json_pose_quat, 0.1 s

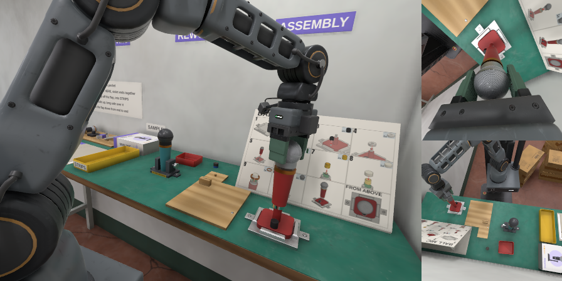R 388 -334 192, 0 -1 -100, 81 -59 1, 56. Base. Camera -63 -305 319, 92 31 -25, 34 -94 7
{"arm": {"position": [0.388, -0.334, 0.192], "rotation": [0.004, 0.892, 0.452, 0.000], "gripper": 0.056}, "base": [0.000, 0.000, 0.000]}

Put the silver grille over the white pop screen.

{"arm": {"position": [0.388, -0.334, 0.191], "rotation": [0.006, 0.974, 0.227, 0.003], "gripper": 0.046}}
